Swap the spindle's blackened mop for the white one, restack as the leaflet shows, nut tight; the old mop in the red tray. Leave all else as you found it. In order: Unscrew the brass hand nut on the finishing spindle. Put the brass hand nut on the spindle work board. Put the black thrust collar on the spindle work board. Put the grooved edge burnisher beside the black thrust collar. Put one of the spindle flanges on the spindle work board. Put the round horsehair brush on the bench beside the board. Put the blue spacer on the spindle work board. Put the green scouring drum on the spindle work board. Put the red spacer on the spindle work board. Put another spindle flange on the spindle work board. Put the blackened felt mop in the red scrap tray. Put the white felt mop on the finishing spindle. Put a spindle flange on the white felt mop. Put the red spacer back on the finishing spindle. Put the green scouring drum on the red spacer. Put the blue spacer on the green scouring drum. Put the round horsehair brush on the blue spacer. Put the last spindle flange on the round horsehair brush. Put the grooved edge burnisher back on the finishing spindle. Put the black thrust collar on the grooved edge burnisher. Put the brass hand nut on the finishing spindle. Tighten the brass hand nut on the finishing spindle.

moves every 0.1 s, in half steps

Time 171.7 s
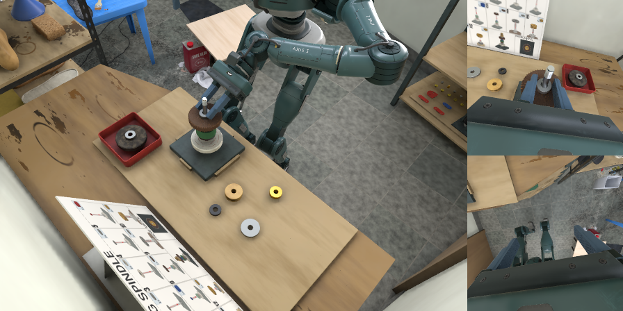C556 R449653495500600500425500566110e423612564 L484670398437550440431500573035e590635409

L500502500
L500500500500500500500
L510492505500500500517
L523480515
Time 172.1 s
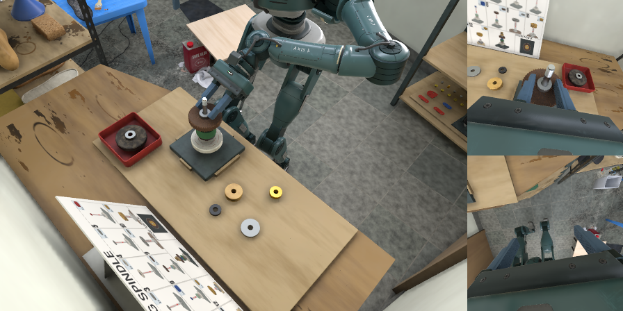C556 R449653495500600500425500566110e423612564 L485670399437550441431500573037e591635409

L540470518500500500534
L555466512
L566472489500496500500
L569486459500494500500
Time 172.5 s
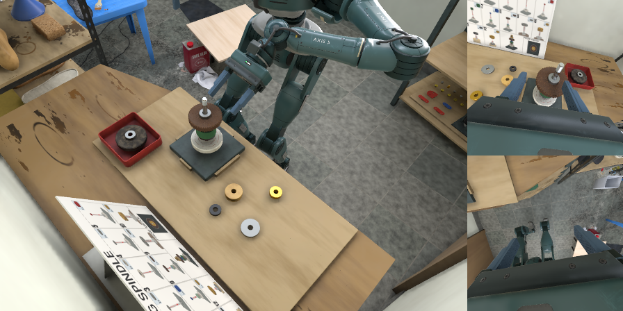C556 R449653495500600500425500566110e423612564 L498663399438550440430500571071e602633411

L565506435500494500500
L557522422500492500500
L543538418500492498500
L529552417500492498500
